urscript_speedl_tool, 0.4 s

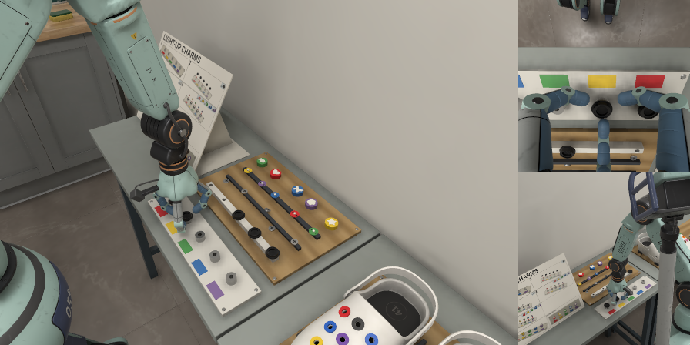R -186 627 614, -1 100 -1, -8 1 100, 45, tips 0 -30 133, 26 14 133, -27 15 133. Base. Camera 640, -1 63 78, 100 2 0

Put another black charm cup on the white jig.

speedl(in_tool([-0.008, 0.000, -0.054, 0.00, 0.00, 0.00]), a=5)
rq_move(174)
set_thumb([0.000, 0.000, 0.000])
set_index([0.000, 0.000, 0.000])
set_middle([0.000, 0.000, 0.000])
set_base([0.000, 0.000, 0.000])
